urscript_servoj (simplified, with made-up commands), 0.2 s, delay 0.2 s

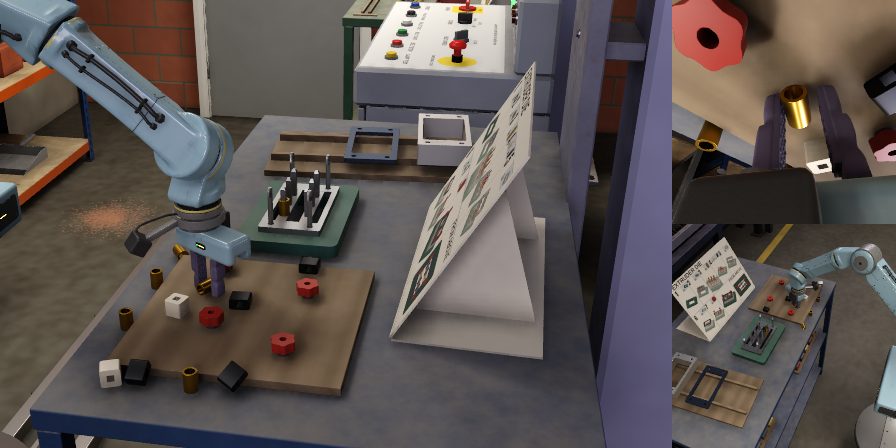R joints 22 52 15 78 -31 61 -81, 658 -147 26, 0 0 -100, 87 -49 0, 23. Torso joints 503. Base. Camera 1021 -1163 615, -16 89 -43, 98 17 0
servoj([0.3867, 0.9019, 0.2590, 1.3607, -0.5408, 1.0658, -1.4068])
rq_move(172)
set_torso([0.503])
set_base([0.000, 0.000, 0.0000])

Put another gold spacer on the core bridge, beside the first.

servoj([0.3818, 0.8918, 0.2539, 1.3654, -0.5429, 1.0737, -1.4009])
rq_move(173)
set_base([0.000, 0.000, -0.0001])
